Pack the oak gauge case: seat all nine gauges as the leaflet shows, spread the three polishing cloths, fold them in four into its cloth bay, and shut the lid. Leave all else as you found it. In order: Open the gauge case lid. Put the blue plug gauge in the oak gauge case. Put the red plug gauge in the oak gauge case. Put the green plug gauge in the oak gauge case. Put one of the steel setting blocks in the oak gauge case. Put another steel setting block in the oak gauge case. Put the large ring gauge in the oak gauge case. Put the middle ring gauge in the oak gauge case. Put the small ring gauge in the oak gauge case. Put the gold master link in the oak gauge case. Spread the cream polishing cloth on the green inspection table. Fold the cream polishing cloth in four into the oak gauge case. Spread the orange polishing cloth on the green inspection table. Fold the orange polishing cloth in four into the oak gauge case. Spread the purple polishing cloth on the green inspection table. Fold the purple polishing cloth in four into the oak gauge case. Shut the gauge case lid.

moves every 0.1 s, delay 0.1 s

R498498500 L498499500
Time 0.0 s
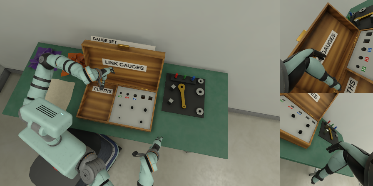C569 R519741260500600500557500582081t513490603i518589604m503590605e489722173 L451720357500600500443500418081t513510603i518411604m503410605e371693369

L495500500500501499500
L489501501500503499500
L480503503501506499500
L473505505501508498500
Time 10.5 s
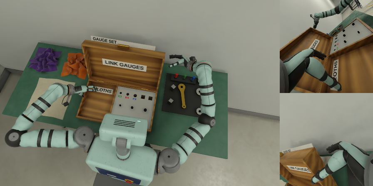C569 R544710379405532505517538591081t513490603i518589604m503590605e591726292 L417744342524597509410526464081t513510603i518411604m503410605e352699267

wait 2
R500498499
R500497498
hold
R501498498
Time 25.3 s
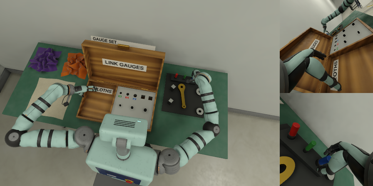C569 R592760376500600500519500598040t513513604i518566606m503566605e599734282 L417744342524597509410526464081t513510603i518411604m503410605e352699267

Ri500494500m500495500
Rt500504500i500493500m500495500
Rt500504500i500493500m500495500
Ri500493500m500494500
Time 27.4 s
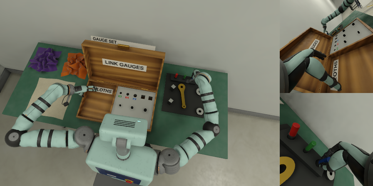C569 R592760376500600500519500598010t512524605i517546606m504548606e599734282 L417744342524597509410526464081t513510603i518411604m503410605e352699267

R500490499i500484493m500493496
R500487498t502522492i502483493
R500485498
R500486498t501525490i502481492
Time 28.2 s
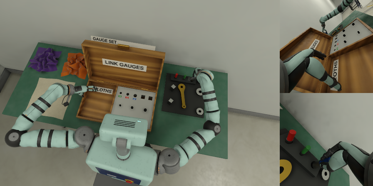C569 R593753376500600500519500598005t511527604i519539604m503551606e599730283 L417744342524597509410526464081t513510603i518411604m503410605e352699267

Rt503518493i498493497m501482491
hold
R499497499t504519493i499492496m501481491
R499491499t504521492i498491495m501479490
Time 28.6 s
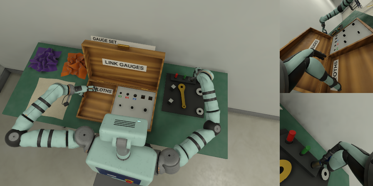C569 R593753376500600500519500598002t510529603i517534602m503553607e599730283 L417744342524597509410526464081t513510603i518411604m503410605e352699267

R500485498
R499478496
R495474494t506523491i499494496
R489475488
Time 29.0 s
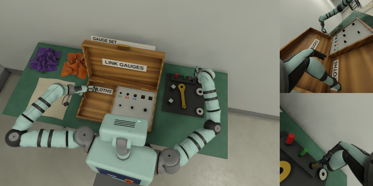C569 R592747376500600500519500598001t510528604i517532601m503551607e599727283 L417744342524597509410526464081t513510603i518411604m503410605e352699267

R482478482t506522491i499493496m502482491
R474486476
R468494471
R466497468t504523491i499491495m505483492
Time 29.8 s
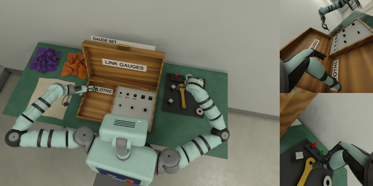C569 R569739355501600501519499598000t511528604i517532602m500550608e604720273 L417744342524597509410526464081t513510603i518411604m503410605e352699267

R465499469
R464499472t505524491m505480489
R462499477
R459499485
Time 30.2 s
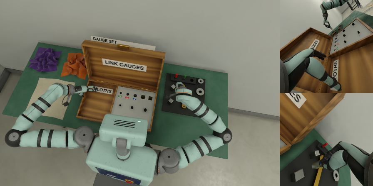C569 R554739342501600501519499598000t511528604i517532602m500550608e604715272 L417744342524597509410526464081t513510603i518411604m503410605e352699267

R457500493
R455500500e476494536
R454500504e472495538
R454501505e469494536
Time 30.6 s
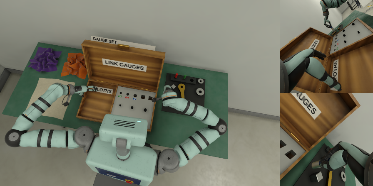C569 R535740339501600500519500598000t511528605i517532602m501550608e597711284 L417744342524597509410526464081t513510603i518411604m503410605e352699267

R454500505m504479488e467493533
R455500504e464493530
R455501504e463493527
R456503505e462497525
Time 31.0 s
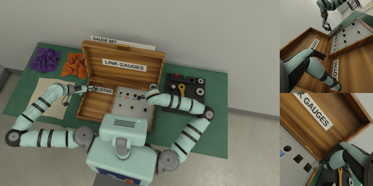C569 R515741342501600500519500598000t511528605i517532601m501550608e582707299 L417744342524597509410526464081t513510603i518411604m503410605e352699267

R457506505e463500522
R464508505e466505518
R472509504
R480508502
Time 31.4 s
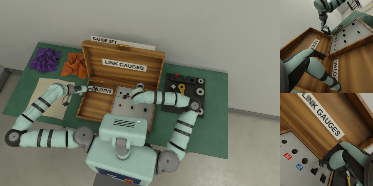C569 R496744344501600500519500598000t511528605i517532601m502550608e565706308 L417744342524597509410526464081t513510603i518411604m503410605e352699267

R487506501i499493496m503478487
R493502500
hold
hold
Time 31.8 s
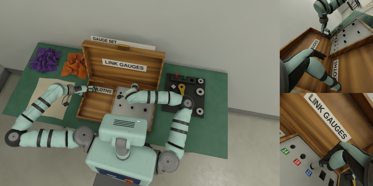C569 R489747345501600500519500598000t511528605i517532601m502550608e559708311 L417744342524597509410526464081t513510603i518411604m503410605e352699267

hold
hold
R501499498501500499500
R500500498501500497500
R499501498502500495500
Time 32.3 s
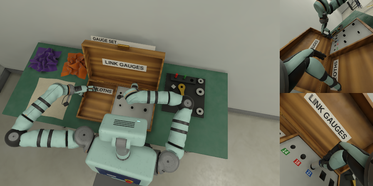C569 R489747345501600501519499598000t511528605i517532601m502550608e558708311 L417744342524597509410526464081t513510603i518411604m503410605e352699267

R499502498503500494500
R499503498503500494500
R500502498503500494500
R500501498502500495500
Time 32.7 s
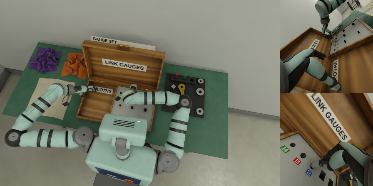C569 R489749345509599504518494598000t511528605i517532601m502550608e555706312 L417744342524597509410526464081t513510603i518411604m503410605e352699267

R499500498501500497500
R500499498
Rt506524491i499494496m503477486
hold
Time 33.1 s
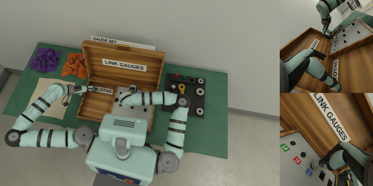C569 R488750345514599506518491598000t511528605i517532601m502550608e553704312 L417744342524597509410526464081t513510603i518411604m503410605e352699267

hold
R501499499
R501500499
R501501499
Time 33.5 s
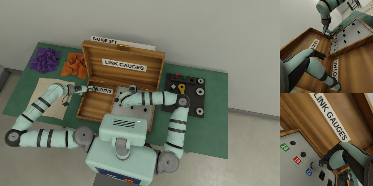C569 R489750345514599506518491598001t511528605i517532601m502550608e553704312 L417744342524597509410526464081t513510603i518411604m503410605e352699267

R501502499
R501503498
R500504498
R500505498
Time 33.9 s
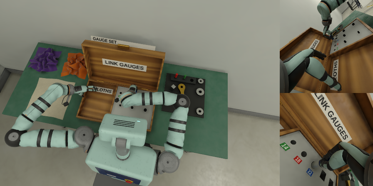C569 R489752345514599506518491598001t511528605i517532601m502550608e553705312 L417744342524597509410526464081t513510603i518411604m503410605e352699267

R501505499
R501504499i499494497
R501504498
R500504498
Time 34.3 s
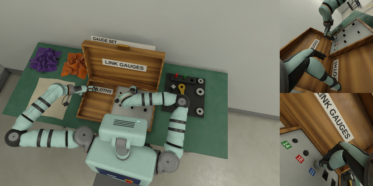C569 R489755345514599506518491598001t511528605i517532601m502550608e553707312 L417744342524597509410526464081t513510603i518411604m503410605e352699267

R500504499
R501503499t506523491i499492495m503478487
R501502498
R501501498e499506501
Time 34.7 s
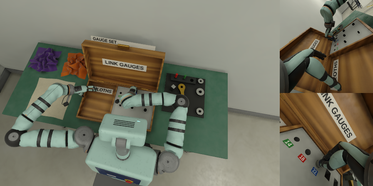C569 R489757345514599506518491598001t511528605i517532601m502550608e553709313 L417744342524597509410526464081t513510603i518411604m503410605e352699267

R501501499e499506501
Re499505501
hold
hold
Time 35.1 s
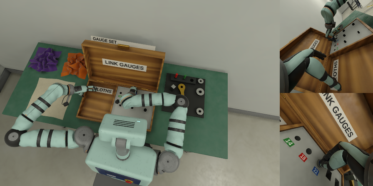C569 R489758345514599506518491598001t511528605i517532601m502550608e553710313 L417744342524597509410526464081t513510603i518411604m503410605e352699267

hold
hold
R500499498
R500500498
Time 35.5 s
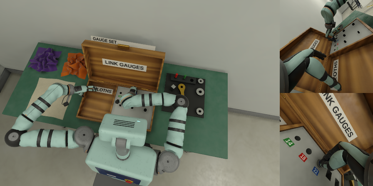C569 R489758345514599506518491598001t511528605i517532601m502550608e553710313 L417744342524597509410526464081t513510603i518411604m503410605e352699267

R501501499
R501501499
hold
hold
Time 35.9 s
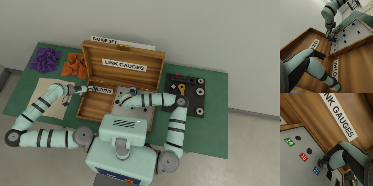C569 R488759345514599506518491598001t511528605i517531601m502550608e553711313 L417744342524597509410526464081t513510603i518411604m503410605e352699267

hold
Rt504512497i499496498m501488494
R501499499t500501500i500501500m500499500
Rt500499500m500501500
Rt500499500i500501501m501502500
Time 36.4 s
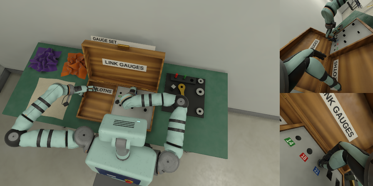C569 R488759345514599506518491598002t511527605i517532601m502551608e553711313 L417744342524597509410526464081t513510603i518411604m503410605e352699267

Rt501499499i500502501m501502499
Rt501498499i500503501m500502499
Rt502494500i501515502m500506498
Rt502490500i501528502m501509497
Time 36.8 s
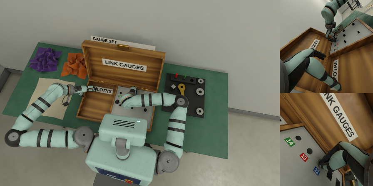C569 R488759345514599506518492598007t510524605i517533602m503554608e553711313 L417744342524597509410526464081t513510603i518411604m503410605e352699267

Rt502488500i501536501m501510498
Rt501493500i500534500
Rt501498500i500513501m500503500
Rt500501500i500500502
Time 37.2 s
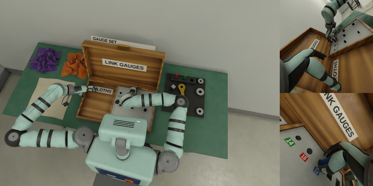C569 R489759345514599506518492598039t512514605i518565603m503564605e553711313 L417744342524597509410526464081t513510603i518411604m503410605e352699267

R500497498i500494502
R501492498t500501500
R501486499
R501478499m500499500
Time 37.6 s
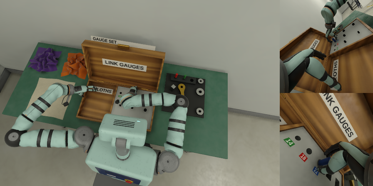C569 R489758345514599506518491598038t512514605i517565605m503564605e553710313 L417744342524597509410526464081t513510603i518411604m503410605e352699267

R503473498
R512474497
R523477496500500501500e523495492
R534484494499500503500
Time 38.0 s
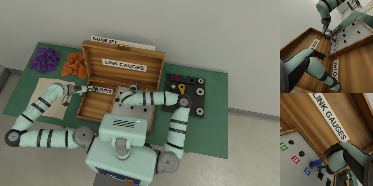C569 R491748345514599506518491598037t512515605i517564605m503564605e555703311 L417744342524597509410526464081t513510603i518411604m503410605e352699267

R541491493498500503500
R544494493498500503500
R544495493499501503500
R544495493499501503500e540515476
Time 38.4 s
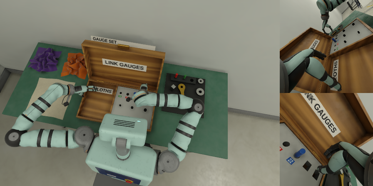C569 R507744343509599504518494598037t512515605i517564605m503563605e573704304 L417744342524597509410526464081t513510603i518411604m503410605e352699267

R544495493498500502500
R545495493498500502500
R545495493498500503500
R544495494498500503500
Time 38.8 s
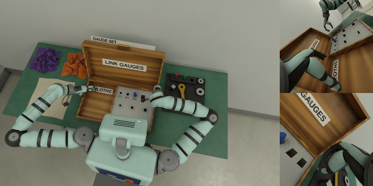C569 R527742340505600502519497598037t512515605i517564605m503563605e590709291 L417744342524597509410526464081t513510603i518411604m503410605e352699267

R542495497499500502500
R536497506499501502500
R530499517
R523500529e500517505
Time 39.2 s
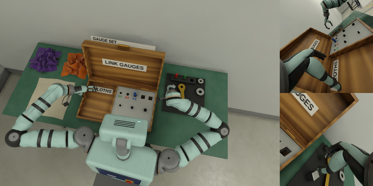C569 R544740340500600500519500598037t512515605i517564605m503563605e601713277 L417744341524597509410526464081t513510603i518411604m503410605e352699267

R518500537500500500500e493518516
R515501540e490514519
R515501540
R515501540
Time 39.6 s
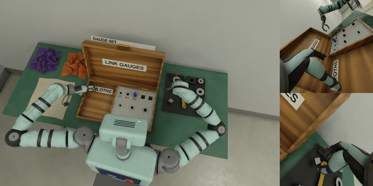C569 R553741355500600499519501598037t512515605i517564605m503563605e599719281 L417744342524597509410526464081t513510603i518411604m503410605e352699267

R515501539
R514503538
R513505535
R509509526
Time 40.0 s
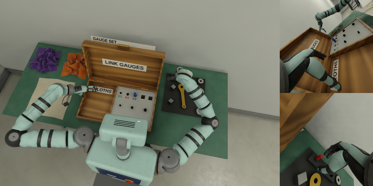C569 R560743373500600498519502598037t512515605i517564605m503563605e593723290 L417744342524597509410526464081t513510603i518411604m503410605e352699267

R505512516
R502513507
R500512501
R499507499
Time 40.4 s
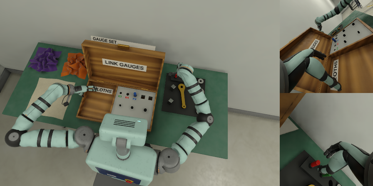C569 R563748381500600499519501598037t512515605i517564605m503563605e589726294 L417744342524597509410526464081t513510603i518411604m503410605e352699267

hold
R500499499
hold
hold
R500502498
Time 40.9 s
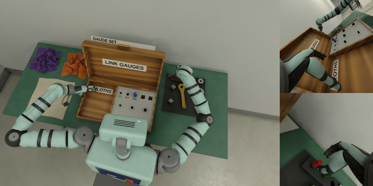C569 R563750382500600500519500598037t512515605i517564605m503563605e590727294 L417744342524597509410526464081t513510603i518411604m503410605e352699267

R500506498
R500509499
R500512499
R501514499
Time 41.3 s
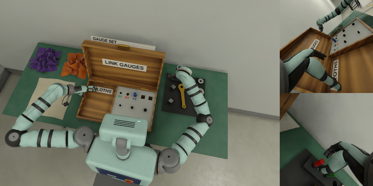C569 R563754381500600500519500598037t512515605i517564605m503563605e590729294 L417744342524597509410526464081t513510603i518411604m503410605e352699267

R501513499
R501510498
R500507498
R500503499
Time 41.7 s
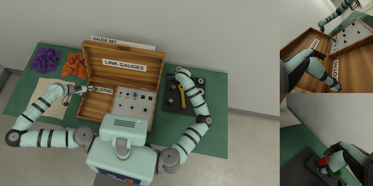C569 R563760381500600500519500598037t512515605i517564605m503563605e590732293 L417744342524597509410526464081t513510603i518411604m503410605e352699267

hold
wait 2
Rt500506500i500495500m500494500
Rt500511500i500489500m500489500
Rt500512500i500488500m500488500
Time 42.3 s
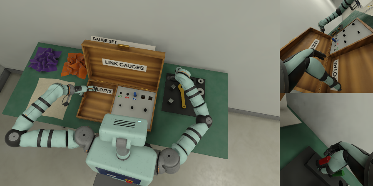C569 R563760382500600500519500598035t513515605i517563605m503562605e590733293 L417744342524597509410526464081t513510603i518411604m503410605e352699267

Rt500511500i500489500
Rt500504499i500498499m500498499
Rt501509497i500495498m500496498
Rt501511496i500493497m500496498
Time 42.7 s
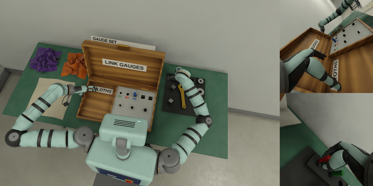C569 R563760382500600500519500598012t512527605i517552606m503551605e590733293 L417744342524597509410526464081t513510603i518411604m503410605e352699267

hold
R500498498
Rt501506498i500495498
hold
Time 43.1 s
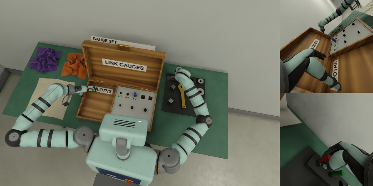C569 R563761381500600500519500598010t513529604i518551605m503550604e590733293 L417744342524597509410526464081t513510603i518411604m503410605e352699267

Ri499495499
Rt501507498m500498500
R500497499
R500494499
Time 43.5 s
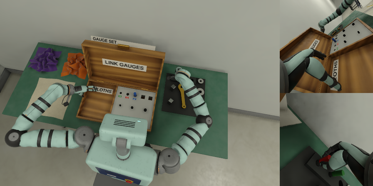C569 R563761381500600500519500598010t513528604i518551605m503550604e590733293 L417744342524597509410526464081t513510603i518411604m503410605e352699267

R500491499
R501488498
R500486498t500508498i500494498m501497499
R500485499t500509498i500493498
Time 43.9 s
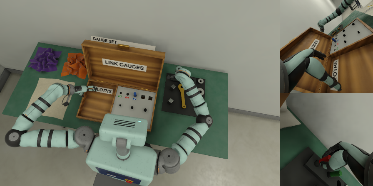C569 R563758381500600500519500598010t513528604i517551605m503550605e590731293 L417744342524597509410526464081t513510603i518411604m503410605e352699267

R500487499t500511497m501496498
R500490499t501512496i500492497
R501489498
R501486498
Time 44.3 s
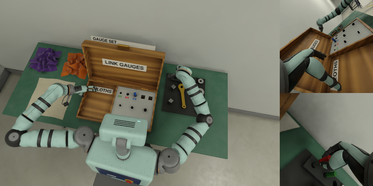C569 R563753382500600500519500598009t513528604i518550605m504550605e590729294 L417744342524597509410526464081t513510603i518411604m503410605e352699267

R501481498m500495498
R501474497
R498473490
R494476479
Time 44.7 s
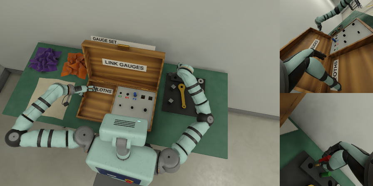C569 R564745381500600500519500598009t513529604i518550605m504549605e589725294 L417744342524597509410526464081t513510603i518411604m503410605e352699267

R491482468
R488489460
R487494456
R486496456
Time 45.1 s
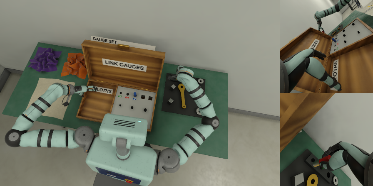C569 R559738369501600500519500598009t513528604i518550605m504549605e595720288 L417744342524597509410526464081t513510603i518411604m503410605e352699267

R485496456
R485495455
R483495458
R480496463
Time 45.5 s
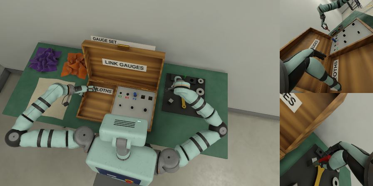C569 R553737350501600501519499598009t513528604i518550605m504549605e601715278 L417744342524597509410526464081t513510603i518411604m503410605e352699267

R473497475
R463498490
R456499499
R454498502e474493535
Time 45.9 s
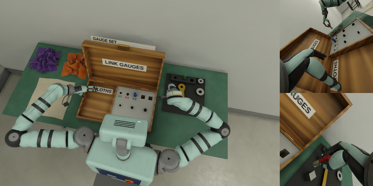C569 R541736339500600500519500598009t513528604i518550605m504549605e599710279 L417744341524597509410526464081t513510603i518411604m503410605e352699267

R455498503
R455498503
R455498503
R455498503
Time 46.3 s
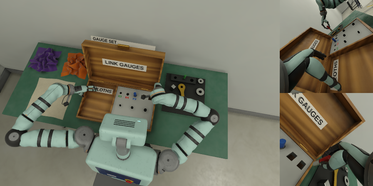C569 R521736341501600499519500598009t513528604i518550605m504549605e586705294 L417744342524597509410526464081t513510603i518411604m503410605e352699267

R455498503e462493524
R455498503e460495522
R455499503e459495519
R455499503t502512496i499493498m500495497e460496516
